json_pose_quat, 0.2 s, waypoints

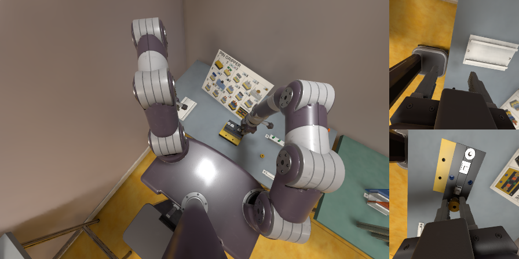R 413 -27 148, 0 0 -100, 90 44 0, 24. L 264 387 149, 1 0 -100, 100 0 1, 66. Base. Camera -11 35 916, 31 22 -92, 57 -82 0
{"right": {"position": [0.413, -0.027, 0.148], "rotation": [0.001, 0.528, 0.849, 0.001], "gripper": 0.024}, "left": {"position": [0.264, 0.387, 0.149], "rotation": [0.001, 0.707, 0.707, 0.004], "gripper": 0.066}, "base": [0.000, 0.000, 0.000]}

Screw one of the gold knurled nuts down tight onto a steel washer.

{"right": {"position": [0.413, -0.027, 0.147], "rotation": [-0.001, 0.709, 0.705, 0.001], "gripper": 0.000}}
